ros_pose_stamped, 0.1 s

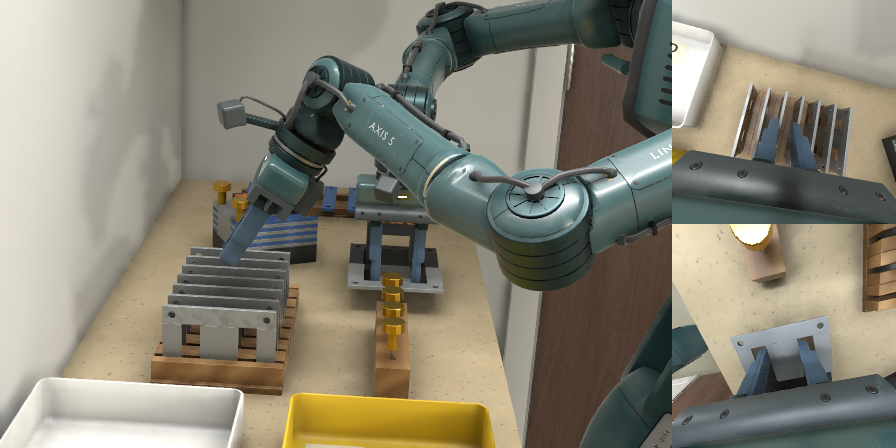R 364 -180 45, 0 1 -100, 98 -18 0, 40. L 578 -29 132, 49 -9 -86, -17 -99 0, 17. Base. Camera 646 1118 553, -15 -94 -32, -99 14 5
right_pose: {position: {x: 0.3642, y: -0.1798, z: 0.0450}, orientation: {x: -0.769, y: -0.640, z: -0.002, w: 0.003}}
right_gripper: {position: 0.0397}
left_pose: {position: {x: 0.5777, y: -0.0295, z: 0.1323}, orientation: {x: 0.962, y: -0.082, z: 0.259, w: 0.024}}
left_gripper: {position: 0.0169}
base: {forward: 0.0000, left: 0.0000, turn_left: 0.000}

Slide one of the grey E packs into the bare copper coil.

right_pose: {position: {x: 0.3616, y: -0.1942, z: 0.0424}, orientation: {x: -0.769, y: -0.640, z: -0.002, w: 0.003}}
right_gripper: {position: 0.0276}
left_pose: {position: {x: 0.5776, y: -0.0294, z: 0.1324}, orientation: {x: 0.962, y: -0.082, z: 0.259, w: 0.024}}
base: {forward: 0.0001, left: 0.0000, turn_left: 0.000}
